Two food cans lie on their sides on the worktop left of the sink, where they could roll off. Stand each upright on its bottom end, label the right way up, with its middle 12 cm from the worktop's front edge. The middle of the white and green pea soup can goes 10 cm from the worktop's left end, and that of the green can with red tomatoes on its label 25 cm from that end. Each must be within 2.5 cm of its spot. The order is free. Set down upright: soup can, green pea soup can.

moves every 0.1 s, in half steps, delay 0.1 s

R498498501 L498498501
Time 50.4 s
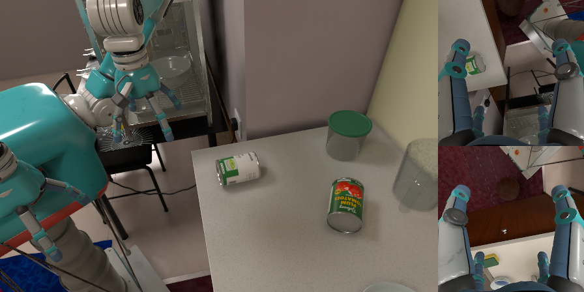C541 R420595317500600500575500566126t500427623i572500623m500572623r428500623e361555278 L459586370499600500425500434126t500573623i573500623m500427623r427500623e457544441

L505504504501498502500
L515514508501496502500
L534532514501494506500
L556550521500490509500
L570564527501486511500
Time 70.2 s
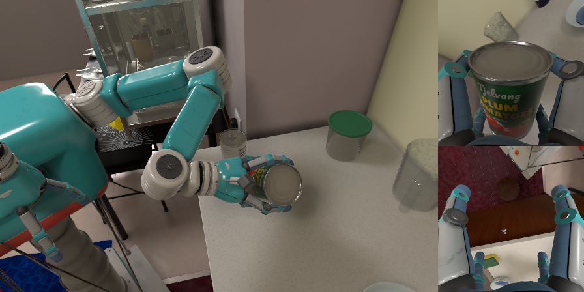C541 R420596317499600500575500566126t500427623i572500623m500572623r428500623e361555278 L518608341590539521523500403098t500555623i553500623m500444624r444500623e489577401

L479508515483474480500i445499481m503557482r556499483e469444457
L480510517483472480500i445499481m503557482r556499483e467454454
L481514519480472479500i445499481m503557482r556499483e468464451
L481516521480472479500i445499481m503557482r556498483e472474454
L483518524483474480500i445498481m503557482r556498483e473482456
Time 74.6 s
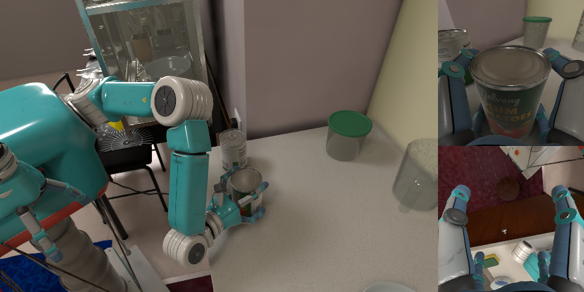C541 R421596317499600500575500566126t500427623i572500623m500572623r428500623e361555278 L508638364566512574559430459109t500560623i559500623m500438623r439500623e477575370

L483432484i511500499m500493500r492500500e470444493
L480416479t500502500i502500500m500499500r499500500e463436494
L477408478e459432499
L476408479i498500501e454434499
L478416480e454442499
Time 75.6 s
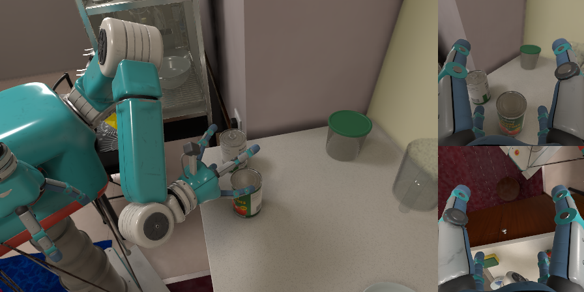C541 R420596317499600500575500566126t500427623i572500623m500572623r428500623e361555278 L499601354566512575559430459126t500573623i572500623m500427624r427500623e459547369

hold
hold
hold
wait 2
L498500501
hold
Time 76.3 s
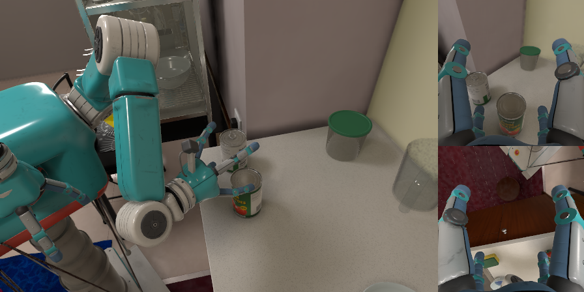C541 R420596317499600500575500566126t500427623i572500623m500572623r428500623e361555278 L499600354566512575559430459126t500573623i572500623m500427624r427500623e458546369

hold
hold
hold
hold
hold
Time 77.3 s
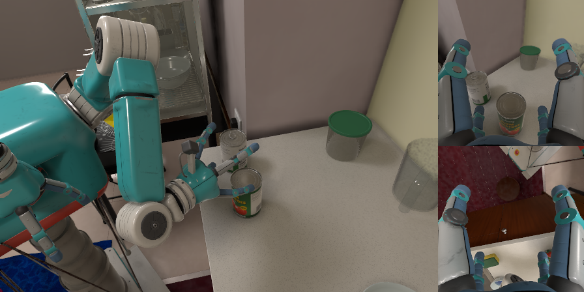C541 R420596317499600500575500566126t500427623i572500623m500572623r428500623e361555278 L499600354566512575559430459126t500573623i572500623m500427624r427500623e458546369

done
